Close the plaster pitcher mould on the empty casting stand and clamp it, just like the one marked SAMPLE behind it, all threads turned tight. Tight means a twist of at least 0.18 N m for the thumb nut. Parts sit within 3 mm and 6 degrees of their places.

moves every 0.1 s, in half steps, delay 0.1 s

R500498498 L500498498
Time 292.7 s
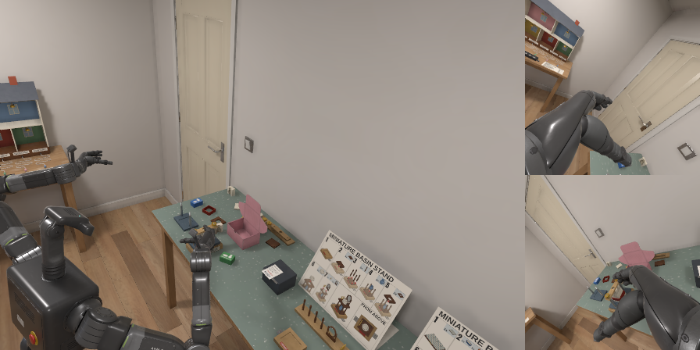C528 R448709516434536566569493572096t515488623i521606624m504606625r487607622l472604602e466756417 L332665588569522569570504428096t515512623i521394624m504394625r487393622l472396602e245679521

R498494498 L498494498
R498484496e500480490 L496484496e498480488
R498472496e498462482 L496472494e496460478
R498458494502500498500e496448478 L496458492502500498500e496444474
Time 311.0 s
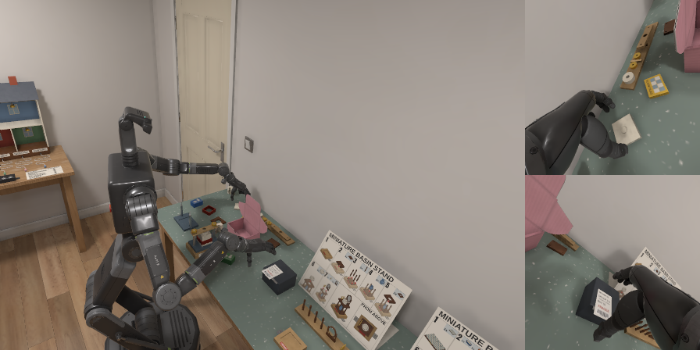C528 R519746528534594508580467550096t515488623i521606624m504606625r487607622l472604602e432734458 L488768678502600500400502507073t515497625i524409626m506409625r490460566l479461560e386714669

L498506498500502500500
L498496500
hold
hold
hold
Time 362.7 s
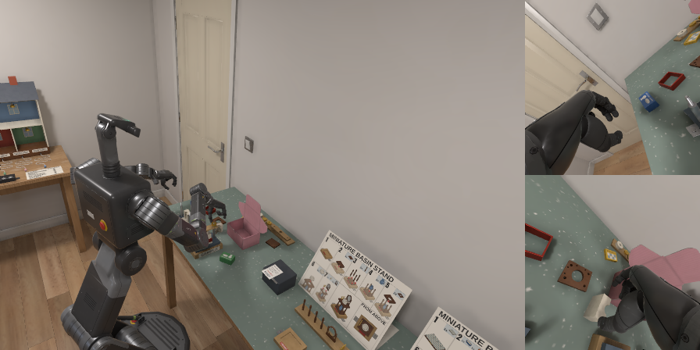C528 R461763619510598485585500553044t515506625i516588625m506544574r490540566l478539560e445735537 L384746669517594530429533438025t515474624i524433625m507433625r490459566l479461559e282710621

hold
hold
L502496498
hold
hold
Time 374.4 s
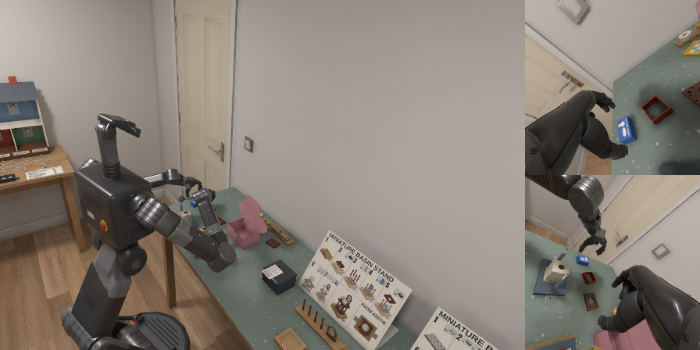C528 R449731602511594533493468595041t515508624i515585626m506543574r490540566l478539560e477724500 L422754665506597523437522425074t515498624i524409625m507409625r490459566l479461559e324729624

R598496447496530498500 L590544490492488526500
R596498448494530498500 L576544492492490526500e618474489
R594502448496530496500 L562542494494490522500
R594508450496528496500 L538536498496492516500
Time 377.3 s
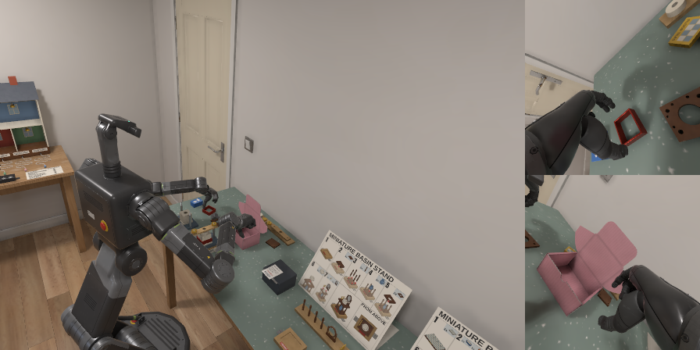C528 R502746575526594524545466583041t515508624i515585626m506543574r490540566l478539560e477714465 L443769663480597515443501418074t515498624i524409625m507409625r490459566l479461559e360724619

L496534498
L498528498
L498526498
L498522500
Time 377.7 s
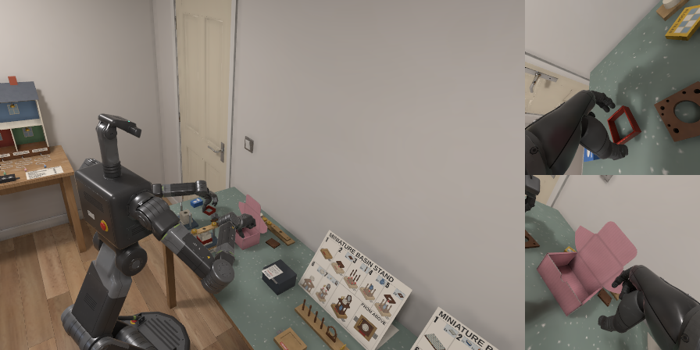C528 R502746575526594524545466583041t515508624i515585626m506543574r490540566l478539560e477714465 L442775663480597513444500417074t515498624i524409625m507409625r490459566l479461559e361725617

hold
L498502500
L498498500
Lt500493500i500506500m500506500
Lt500488500i500511500m500511500
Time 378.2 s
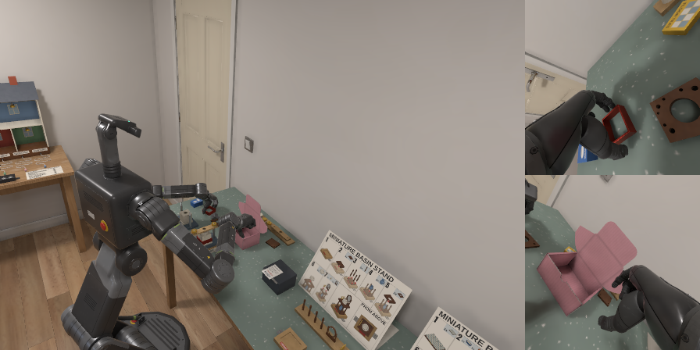C528 R502746575526594524545466583041t515508624i515585626m506543574r490540566l478539560e477714465 L442778663480597514444500417074t515498624i524409625m507409625r490459566l479461559e361726616

Lt500496500i500502500m500502500
Lt501491500i499504500m500504499r500500498l500500499
Lt500501500i500504500m500504500r500501500l500501500
Lt500497500i500503500m500503500
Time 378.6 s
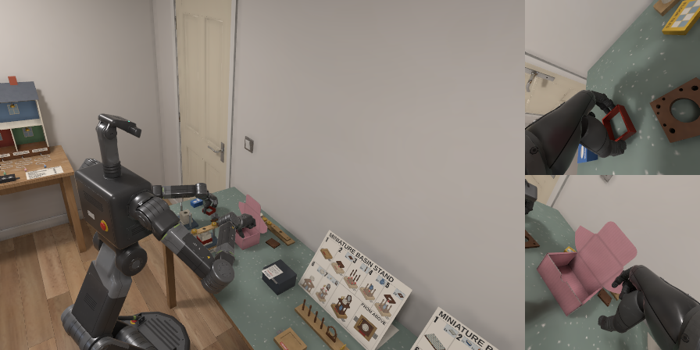C528 R502746575526594524545466583041t515508624i515585626m506543574r490540566l478539560e477714465 L442778663480597514443500417060t515490624i524415625m507415625r490459566l479461559e361726616

Lt500492500i500504500m499504500r500500498l500500499
Lt501484499i499505500m499505499r500500497l501500497
hold
Lt501485498i500507499m500507498r500500497l501499497
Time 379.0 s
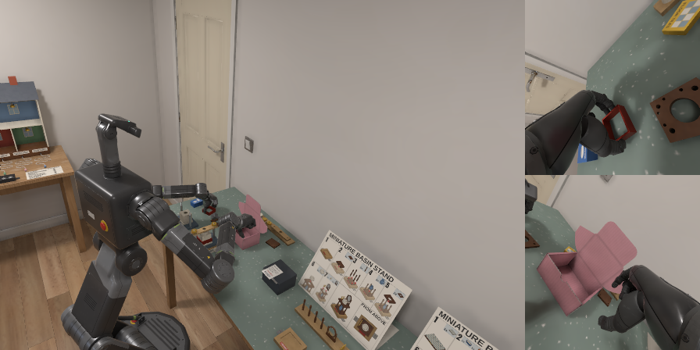C528 R502746575526594524545466583041t515508624i515585626m506543574r490540566l478539560e477714465 L442778663480597514444500417056t515489625i524417626m506417625r490460564l479461558e361726616

Li500508499m500508498r500500497
Ll500499498
Lm500508499r500500497l500500498
L498486500
L498468500m500507499r500499497l500499498
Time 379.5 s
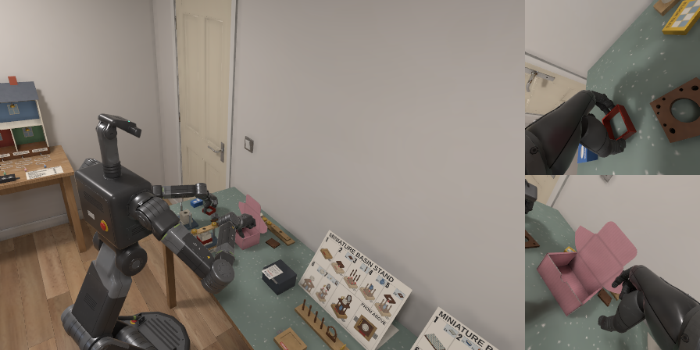C528 R502746575526594524545466583041t515508624i515585626m506543574r490540566l478539560e477714465 L442778663480597514444500417055t515488624i524418625m506418625r490460560l479460554e361726616

L490442494500502498500
L478422480500508494500
L462410464502514492500r500499499l500499499e438506526
L450410454502516488500
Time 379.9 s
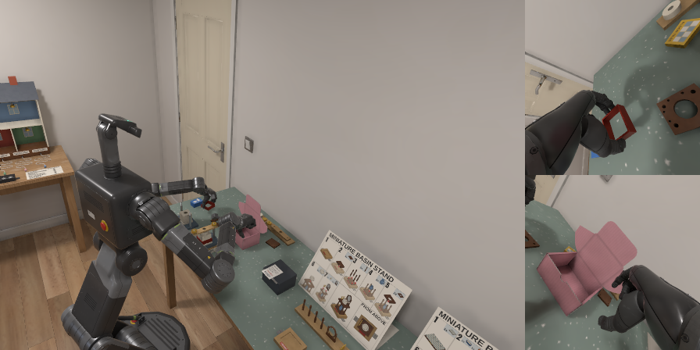C528 R502746576526594524545466583041t515508624i515585626m506543574r490540566l478539560e477714465 L440766660483598515441502420055t515488624i524418625m506418625r490459558l478459552e357726619

L444416446502518488500
L442424440502516490500r500499499
L438432434500516496500
L434442430498516502500
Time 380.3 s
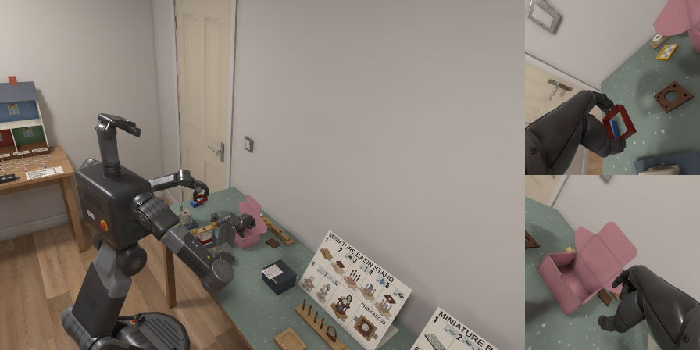C528 R501746575526594524545466583041t515508624i515585626m506543574r490540566l478539560e477714465 L430750649493598519432509427055t515488624i524418625m506418625r490458557l478458551e342728622

L432466428498516508500e456500508
L434506430498514514500
L446542444498512516500
L466566464498512512500
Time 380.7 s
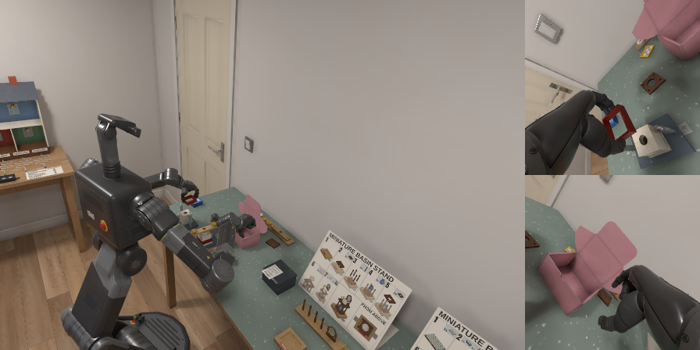C528 R502746575526594524545466583041t515508624i515585626m506543574r490540566l478539560e477714465 L417746635489598519424504435055t515488624i524418625m506418625r490458556l478458551e332729623

L484566482498510508500
L494552492498508504500
L496530498
L496514500
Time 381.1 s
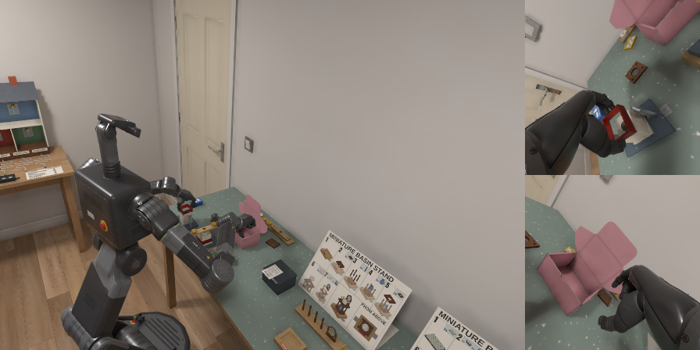C528 R502746575526594524545466583041t515508624i515585626m506543574r490540566l478539560e477714465 L413758631486597519420500440055t515488624i524418625m506418625r490458556l478458551e326732620

hold
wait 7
L500500500
L500502500500502500500
L500506500
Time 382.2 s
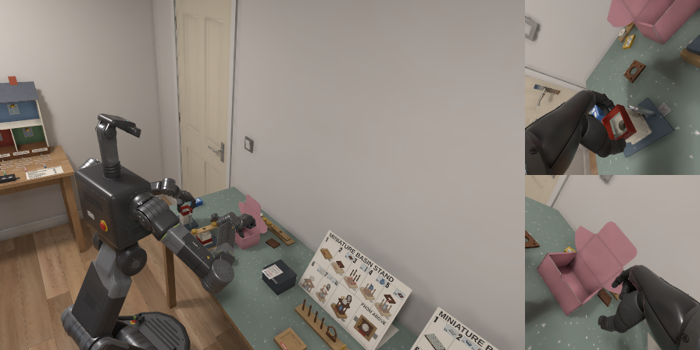C528 R502746575526594524545466583041t515508624i515585626m506543574r490540566l478539560e477714465 L413759631486597519420500440055t515488624i524418625m506418625r490458556l478458551e325733619

L498508500
L498510500
L498510500
L498510500
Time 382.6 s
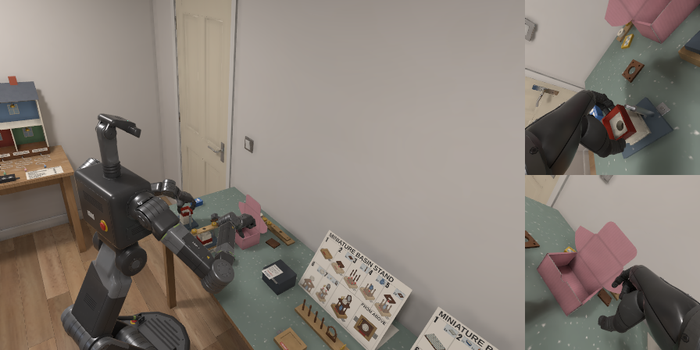C528 R502746575526594524545466583041t515508624i515585626m506543574r490540566l478539560e477714465 L414761631486597519420500441055t515488624i524418625m506418625r490458556l478458551e325733619

L498510500
L498510500
L498510500
L498510502
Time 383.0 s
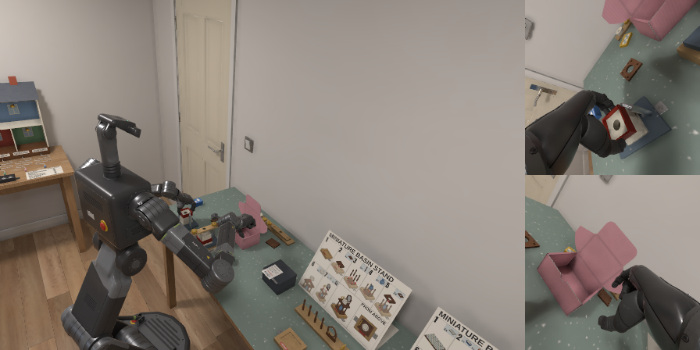C528 R502746575526594524545466583041t515508624i515585626m506543574r490540566l478539560e477714465 L414764631486597519420500441055t515488624i524418625m506418625r490458556l478458551e324734618

L498510502t500485499r499499499
L498510500
L498510500
L498510500
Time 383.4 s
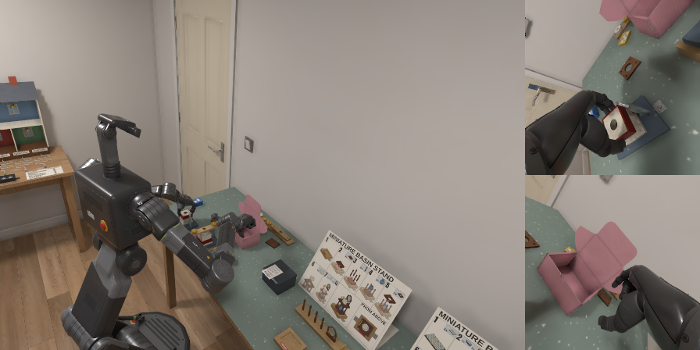C528 R502746575526594524545466583041t515508624i515585626m506543574r490540566l478539560e477714465 L413766631486597519420500441055t515488625i524418625m506418625r490457556l478458551e324734618

L498510500
L498510500
L498508500
L498508500
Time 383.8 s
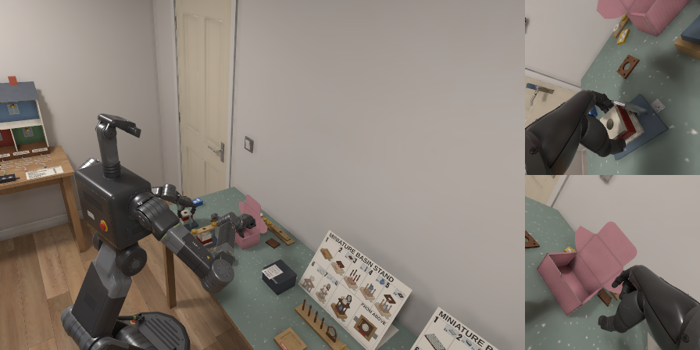C528 R502746575526594524545466583041t515508624i515585626m506543574r490540566l478539560e477714465 L413768631486597519420500441055t514488625i524418625m506418625r489457556l478458551e323735617

L498510500
L498510500
L498510500
L498510502
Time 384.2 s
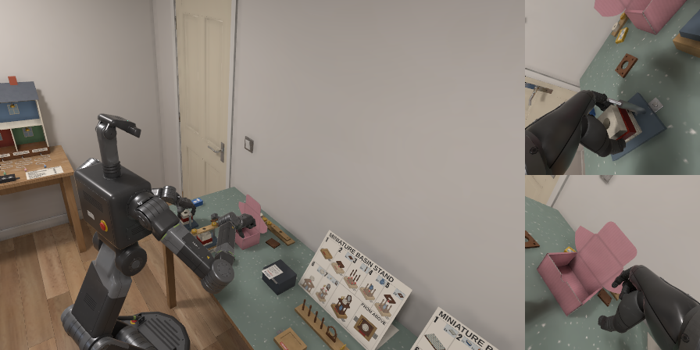C528 R502746575526594524545466583041t515508624i515585626m506543574r490540566l478539560e477714465 L413771631486597519420500441055t514488625i524418625m506418625r489457556l478458551e323735616

L498508500
L498506500
L498506500
hold
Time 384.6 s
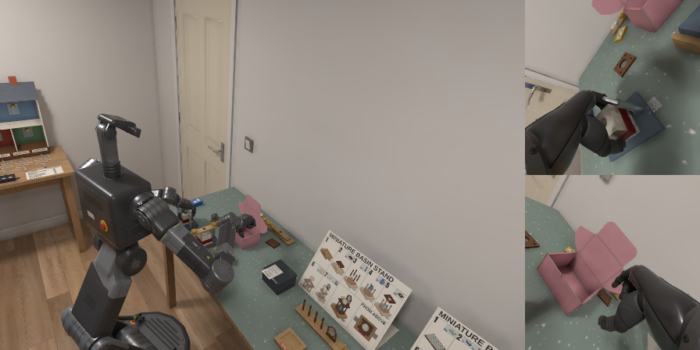C528 R502746575526594524545466583041t515508624i515585626m506543574r490540566l478539560e477714465 L413773631486597519420500441055t514488625i524418625m506418625r489457556l478458551e322736616

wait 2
Lt501492499i499504500m500504499
Lt500499500i500501500m500501500
Lt500501500i500499500m500499500
Lt500501500i500498500m500498500
Lt500502500i500497500m500498500
Lt500502500i500497500m500497500
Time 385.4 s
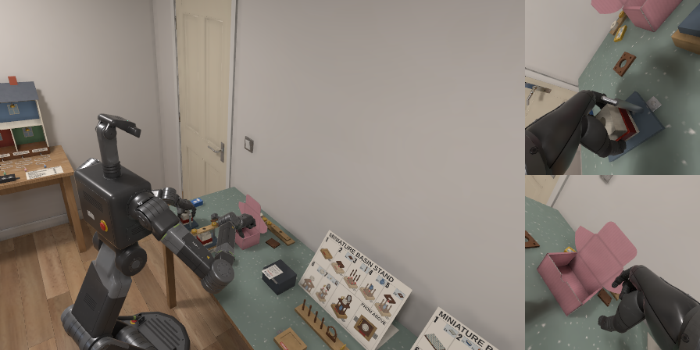C528 R502746575526594524545466583041t515508624i515585626m506543574r490540566l478539560e477714465 L413773631486597519420500441060t514490624i524416625m507416625r489457556l478458551e322736616

Lt500505500i500495500m500495500r500501502l500501502
Lm500496500r500502506l501502505
Li500498500r500501505l500501503
Lr500501503l501502503
Lr501502503l501502503
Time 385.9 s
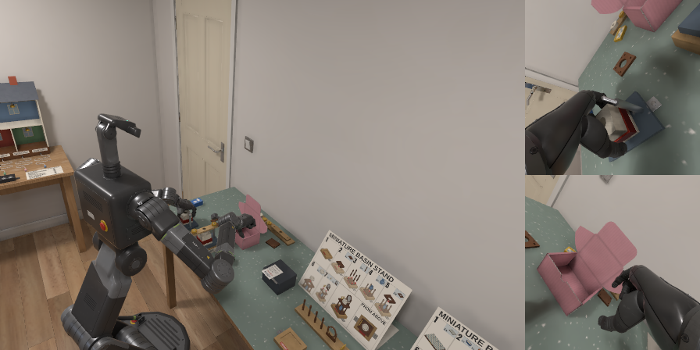C528 R502746575526594524545466583041t515508624i515585626m506543574r490540566l478539560e477714465 L413773631486597519420500441069t514495625i524411625m507411625r490459561l478460555e322736616

Lt501500500r501502504
Ll500500502
Lr500500502
Ll500499501
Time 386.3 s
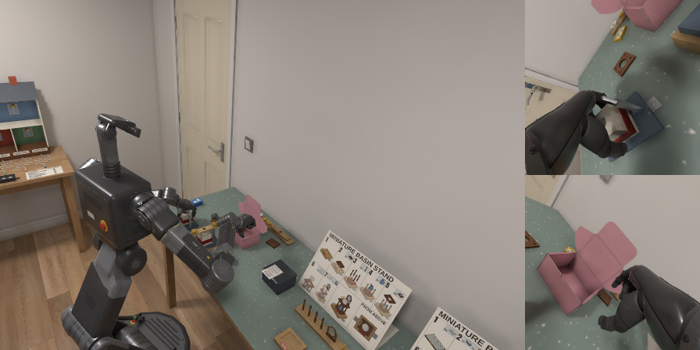C528 R502746575526594524545466583041t515508624i515585626m506543574r490540566l478539560e477714465 L413773631486597519420500441069t515495625i524411625m507411625r491461565l479462558e322736616

L498490500r499499501
L498474500l500500501e504490512
L498452502502496496500
L496438506504486490500
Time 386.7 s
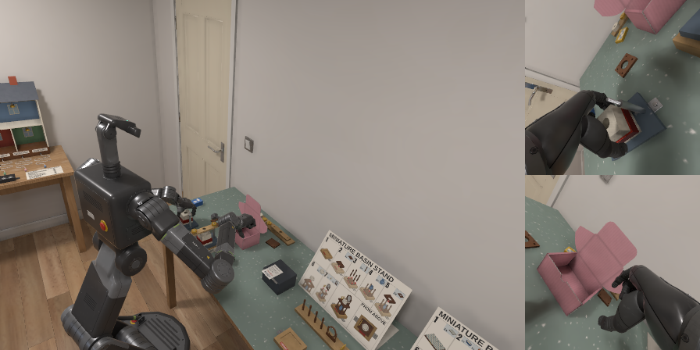C528 R502746575526594524545466583041t515508624i515585626m506543574r490540566l478539560e477714465 L413770631486597519420500440069t515495625i524411625m507411625r490460566l478461559e322735616

L494426512506478482500
L492422518504474478500
L490422526504472478500
L490426532504472478500
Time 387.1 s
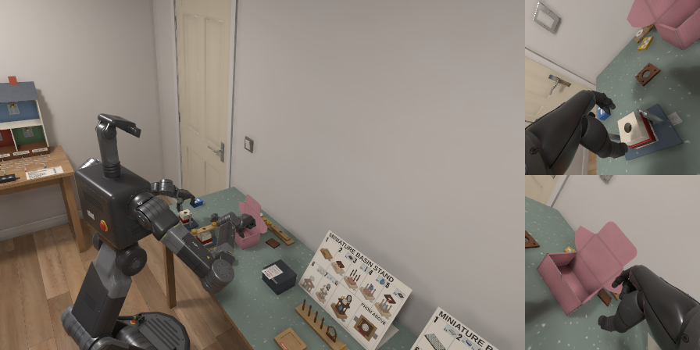C528 R502746575526594524545466583041t515508624i515585626m506543574r490540566l478539560e477714465 L413755634495598521430512429069t515495625i524411625m507411625r490460566l478461559e323734617

L490426536504472478500e506492510
L488428542504472478500e508490514
L486430546502470478500e510490514
L486432548500470478500
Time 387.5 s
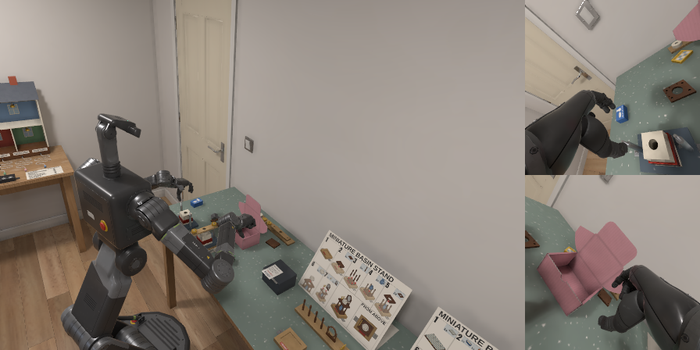C528 R502746575526594524545466583041t515508624i515585626m506543574r490540566l478539560e477714465 L411740642507597524449524417069t515495625i524411625m507411625r490460566l478461559e324733619

R498496500 L486432550500472480500
L486434552500472480500
L486440550500474480500
L486448546500476480500
